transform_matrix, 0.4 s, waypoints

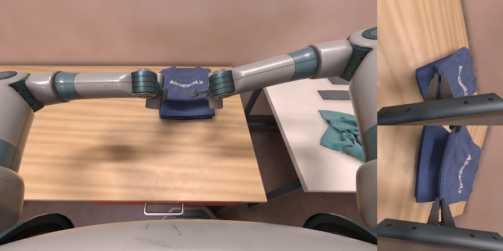R 641 -95 924, 61 1 -79, 79 5 61, 7. L 638 119 926, 60 -3 -80, 79 -13 60, 7. Base. Head 0 55. Camera 128 0 1430, 57 0 -82, 0 -100 0
right matrix: -0.049 0.791 0.610 0.641 0.999 0.053 0.012 -0.095 -0.023 0.610 -0.792 0.924; gripper: 0.007
left matrix: 0.120 0.788 0.604 0.638 0.991 -0.129 -0.029 0.119 0.055 0.602 -0.797 0.926; gripper: 0.007
base: 0.000 0.000 0.000
head: -0.001 0.960

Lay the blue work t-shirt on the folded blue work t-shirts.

right matrix: -0.050 0.792 0.609 0.616 0.998 0.054 0.012 -0.096 -0.023 0.609 -0.793 0.897; gripper: 0.004
left matrix: 0.118 0.788 0.604 0.613 0.991 -0.128 -0.027 0.119 0.056 0.602 -0.796 0.898
head: 0.002 0.959
